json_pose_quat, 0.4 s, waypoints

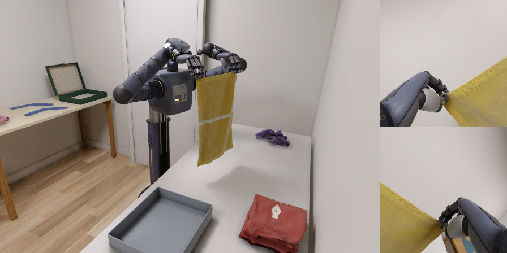R 515 -265 551, 57 -5 -82, 82 -7 57, 0, tips 14 47 121, 20 59 126, 4 59 126, -13 52 122, -28 54 110. L 536 -23 550, 57 -4 -82, -82 7 -57, 0, tips 16 -45 122, 22 -57 126, 4 -56 125, -13 -50 122, -28 -52 109. Base. Camera 1258 -1099 742, -64 68 -36, 72 69 2
{"right": {"position": [0.515, -0.265, 0.551], "rotation": [0.221, 0.702, 0.646, 0.205], "gripper": 0.000, "thumb": [0.014, 0.047, 0.121], "index": [0.020, 0.059, 0.126], "middle": [0.004, 0.059, 0.126], "ring": [-0.013, 0.052, 0.122], "little": [-0.028, 0.054, 0.110]}, "left": {"position": [0.536, -0.023, 0.550], "rotation": [0.205, -0.647, 0.701, -0.220], "gripper": 0.000, "thumb": [0.016, -0.045, 0.122], "index": [0.022, -0.057, 0.126], "middle": [0.004, -0.056, 0.125], "ring": [-0.013, -0.050, 0.122], "little": [-0.028, -0.052, 0.109]}, "base": [0.000, 0.000, 0.000]}

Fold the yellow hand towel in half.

{"right": {"position": [0.515, -0.263, 0.551], "rotation": [0.222, 0.702, 0.645, 0.204], "thumb": [0.018, 0.067, 0.111], "index": [0.020, 0.041, 0.118], "middle": [0.005, 0.049, 0.121], "ring": [-0.013, 0.051, 0.122]}, "left": {"position": [0.536, -0.021, 0.550], "rotation": [0.205, -0.646, 0.701, -0.221], "thumb": [0.019, -0.066, 0.110], "index": [0.020, -0.038, 0.118], "middle": [0.005, -0.048, 0.121]}, "base": [0.000, 0.000, -0.159]}
